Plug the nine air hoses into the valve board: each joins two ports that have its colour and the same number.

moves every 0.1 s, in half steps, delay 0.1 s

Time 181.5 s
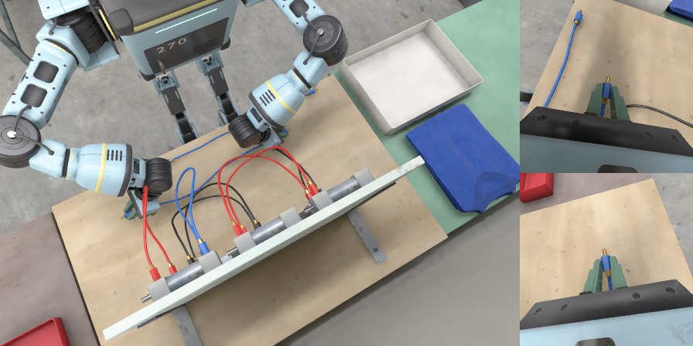C572 R405737303443574466449501586015e370657324 L522737371559575532548500412015e545658394

R497478572502496501500 L491478561500504500500e519476515
R509470568502492501500 L505470548500510500500e525468521
R522456557503486502500 L519456526499516502500e526460526
R540442545505476503500 L538442501496524502500e531446537
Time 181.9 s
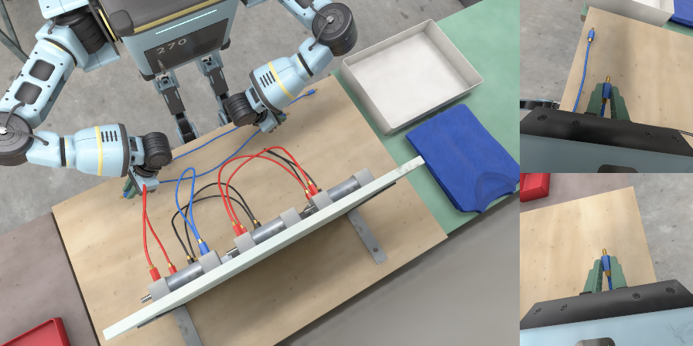C572 R407730317445575463444499583015e370654325 L523730381561575526541499409015e551651399

R550434537507470504500e536456500 L550434485496532502500
R555426536507468504500e544428505 L556428477496536502500
R556424534508468503500e548422510 L557424475494536501500
R558424533506468502500e546416520 L557426475494536501500e518466538
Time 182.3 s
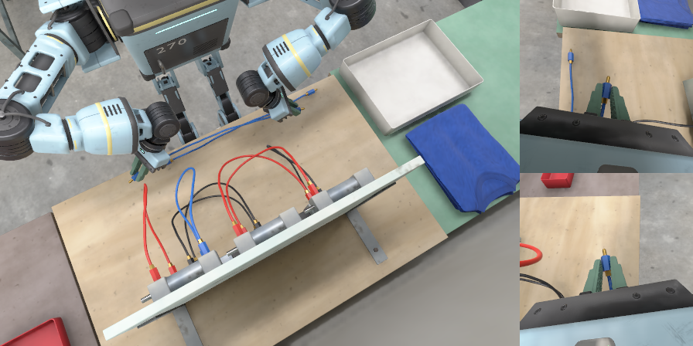C572 R418714325453575454426494567015e379641326 L535715376564576507516496401015e559638411

R559426534506468502500e544424524 L556428472494536501500e540460574
R561430530506466502500e538446522 L551434469495538504500
R570432524503466499500e535454520 L543434463493538503500
R576440518500466496500e535460520 L530448457494536501500
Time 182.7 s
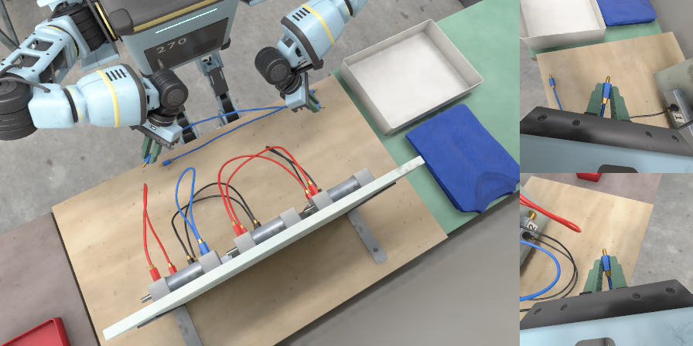C572 R432699332465577446411492545015e387627331 L546700369562577486488492401015e566631426

R582444513498466492500 L520454451494536501500
R584448509498466489500 L515460448494536501500
R587450509498464489500 L511462445494538501500
R588450507498464489500 L510462444494538501500
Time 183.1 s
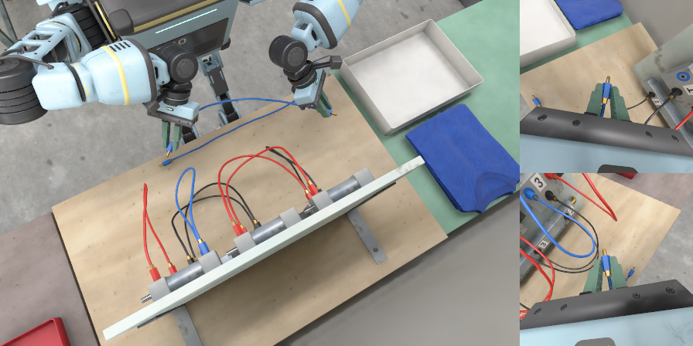C572 R451687335486578438402499520015e394621334 L549690358555576467461488409015e569629434

R590452504496464488500 L509462446494536501500
R592458498497464486500e518488509 L505464444494536501500e506498516
R595468490499464487500e518506498 L499466440493536503500e503498509
R597474479500464488500e519522489 L493468438493534503500
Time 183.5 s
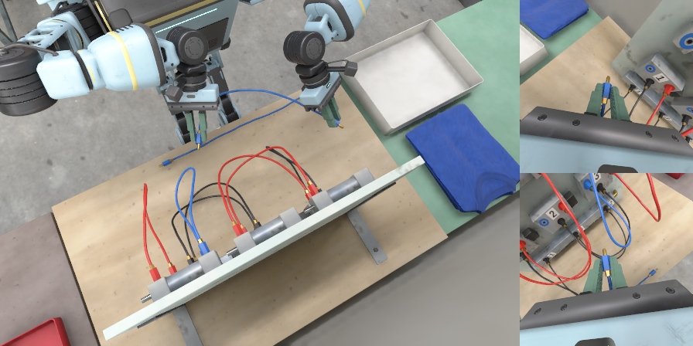C572 R471677334510576436401508493015e398620336 L550682345543575450438484423015e571629437

R599482471500466488500e519524489 L489474436494534501500
R602484468500466486500 L487472435494534501500
R600486467499464487500 L486470436494534501500
R591492466500468488500 L486472444494530501500
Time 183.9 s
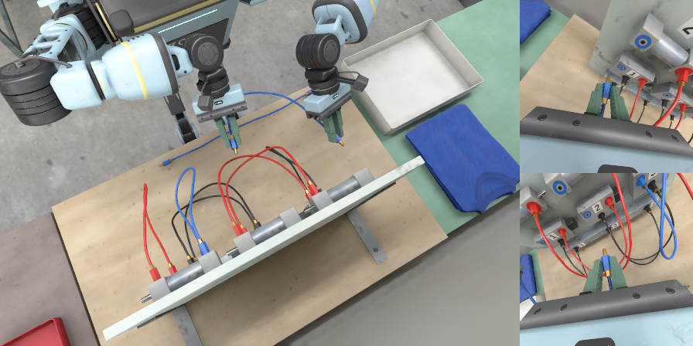C572 R493674328533575442407516468015e404625334 L548676331528574438421481442015e570631434

R576506463501474491500 L490480453496524502500
R553522458500482493500 L493486467497516501500
R534538455500488496500 L496492481498510499500
R517552452 L497496491
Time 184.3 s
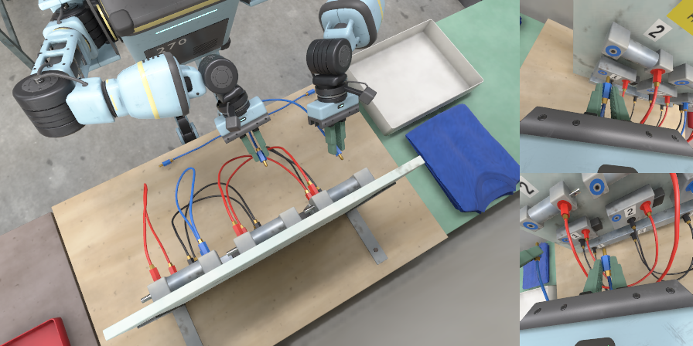C572 R506678320544573448413520455015e407632331 L546673324519572434414480453015e570632431

R507558449 L499498497499502502500
R504560450
R504558453e498532489 L501500503500500500500
R503554454e501530491 L499500502
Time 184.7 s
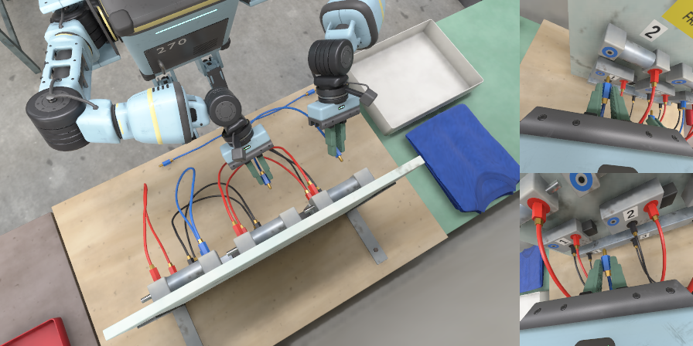C572 R507690309545573448413521454015e407640328 L546672323518572433414479454015e570632431

R503546462e500526493
R501536472
R502520482
R501510491
